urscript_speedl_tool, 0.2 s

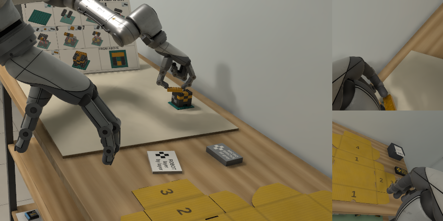R -117 318 599, 0 100 0, 100 0 -2, 104, tips 9 -10 133, 25 112 135, 7 113 135, -11 113 131. L 70 510 1392, 2 100 -6, -100 1 -9, 25, tips 15 -21 122, 17 -77 124, 7 -48 68, -11 -46 61. Base. Camera 598, 3 39 92, 100 -8 0

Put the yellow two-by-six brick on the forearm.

speedl(in_tool([0.000, 0.000, 0.000, 0.00, 0.00, 0.00]), a=5) # right
rq_move(0) # right
set_thumb([0.000, 0.000, 0.000]) # right
set_index([0.000, 0.000, 0.000]) # right
set_middle([0.000, 0.000, 0.000]) # right
set_ring([0.000, 0.000, 0.000]) # right
speedl(in_tool([-0.129, -0.051, -0.010, 0.07, 0.01, -1.22]), a=5) # left
rq_move(231) # left
set_thumb([0.000, 0.000, 0.000]) # left
set_index([0.000, 0.000, 0.000]) # left
set_middle([0.000, 0.000, 0.000]) # left
set_ring([0.000, 0.000, 0.000]) # left
set_base([0.000, 0.000, 0.00])
